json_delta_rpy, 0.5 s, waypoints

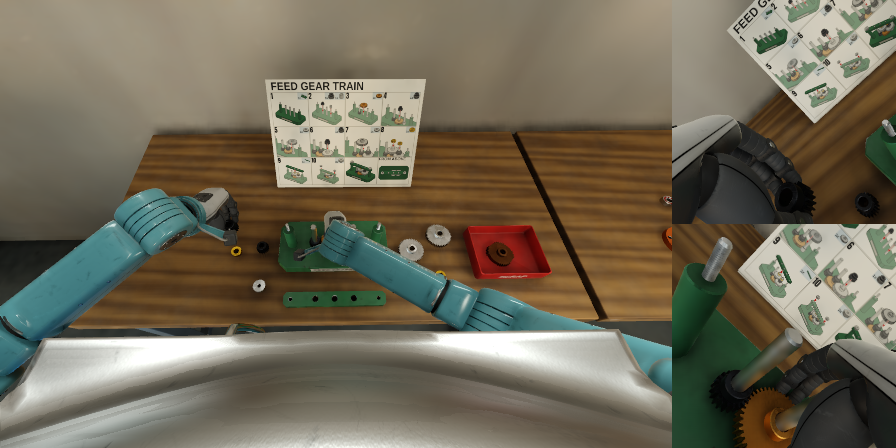R 413 1 45, -1 0 -100, 100 1 -1, 62, tips 16 6 124, 24 83 125, 6 83 125. L 382 225 183, 0 0 -100, -100 -1 0, 21, tips 15 -27 124, 24 -63 125, 6 -63 126. Base. Camera 86 -1 697, 50 -1 -87, -1 -100 0

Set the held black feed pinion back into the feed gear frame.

{"right": {"position": {"x": -0.7, "y": -1.4, "z": 88.7}, "rotation": {"roll": 0.0, "pitch": 0.1, "yaw": 0.0}, "grip": 0.87, "thumb": {"thumb_x": -1.1, "thumb_y": -8.7, "thumb_z": 0.1}, "index": {"index_x": 0.0, "index_y": 12.6, "index_z": 0.2}, "middle": {"middle_x": 0.0, "middle_y": 12.4, "middle_z": 0.0}}, "left": {"position": {"x": 1.8, "y": -14.5, "z": -0.1}, "grip": 0.06, "thumb": {"thumb_x": 1.8, "thumb_y": -16.9, "thumb_z": -4.9}, "index": {"index_x": -2.1, "index_y": 12.1, "index_z": -4.0}, "middle": {"middle_x": -0.1, "middle_y": 4.8, "middle_z": -1.8}}, "base": {"forward": 0.0, "left": -0.1, "turn_left": 0.0}}
